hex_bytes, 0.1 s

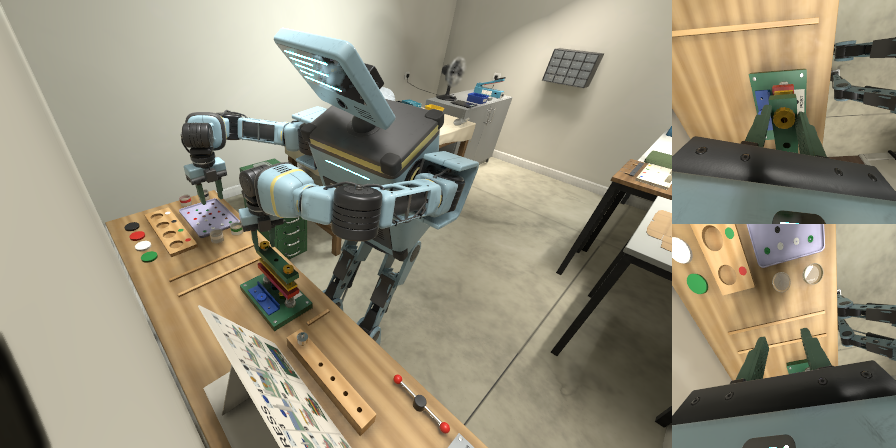R -378 540 886, 0 100 1, 76 -1 65, 46. L -181 590 721, 0 100 0, 92 0 40, 35. Base. Camera 761, 3 58 82, 100 -5 0

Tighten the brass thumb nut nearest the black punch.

8008008008008008009517FD8008057FF800A82CA8800800800
